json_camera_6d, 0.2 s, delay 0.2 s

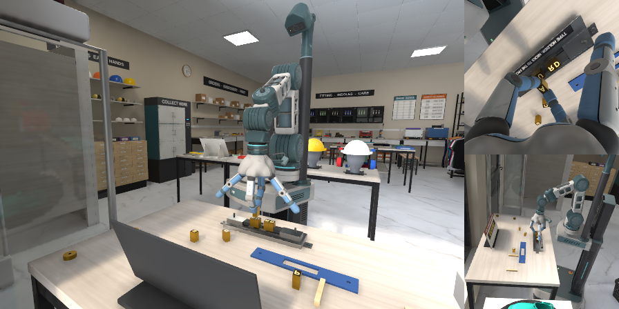R 72 156 664, -1 99 12, -42 10 -90, 15, tips 0 -17 157, 117 0 144, 0 17 157, -126 0 136. Base. Camera 324, 1 -99 -12
{"arm": {"position": [0.072, 0.156, 0.664], "rotation": [0.907, 0.060, -0.416, -0.420, 0.105, -0.901], "gripper": 0.015, "thumb": [0.000, -0.017, 0.157], "index": [0.117, 0.000, 0.144], "middle": [0.000, 0.017, 0.157], "ring": [-0.126, 0.000, 0.136]}, "base": [0.000, 0.000, 0.000]}

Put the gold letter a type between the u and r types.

{"arm": {"position": [0.091, 0.161, 0.665], "rotation": [0.900, 0.062, -0.432, -0.436, 0.104, -0.894], "gripper": 0.001, "thumb": [0.000, -0.010, 0.154], "index": [0.118, 0.000, 0.144], "middle": [0.000, 0.006, 0.151], "ring": [-0.126, 0.000, 0.136]}, "base": [0.000, 0.000, 0.000]}
